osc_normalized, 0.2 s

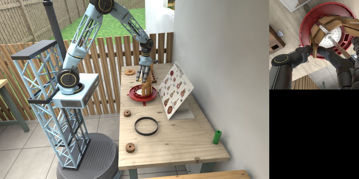R 546 345 163, -3 -9 -100, -34 -94 10, 7, tips 0 -15 176, 30 96 176, 0 16 178, -30 106 172. Base. Camera 641 -891 829, -14 83 -54, 99 12 -6

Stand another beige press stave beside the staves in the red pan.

[0.000, 0.001, 0.084, 0.000, 0.000, 0.000, 0.76, 0.000, -0.054, 0.001, 0.000, 0.054, -0.032, 0.000, 0.044, 0.005, 0.000, 0.039, -0.026, 0.000, 0.000, 0.000]
